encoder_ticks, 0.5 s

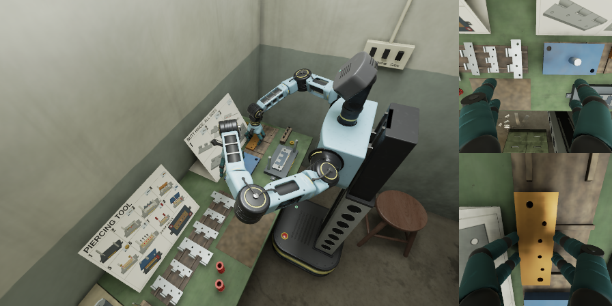R joints 85 34 -104 93 -95 74 61, 482 -124 23, 0 0 -100, -100 0 0, 45, tips 19 -30 130, 19 31 131, -19 31 131, -19 -30 131. L joints 113 61 -100 115 -76 94 -37, 424 236 221, 0 0 -100, 0 -100 0, 112, tips 19 66 131, 19 -66 131, -19 -66 131, -19 66 131. Torso joints 650. Base. Camera 84 742 1002, 37 -54 -75, -87 -49 -8
3020,2430,867,3108,967,2888,2739,45,19,-30,130,19,31,131,-19,31,131,-19,-30,131,3330,2740,906,3352,1181,3119,1630,112,19,66,131,19,-66,131,-19,-66,131,-19,66,131,650,0,0,2048

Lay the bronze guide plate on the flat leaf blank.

3057,2471,882,3207,978,2926,2790,30,19,-2,120,19,-12,110,-19,-12,110,-19,12,111,3331,2742,907,3356,1181,3119,1632,112,19,66,131,19,-66,131,-19,-66,131,-19,66,131,650,0,0,2048
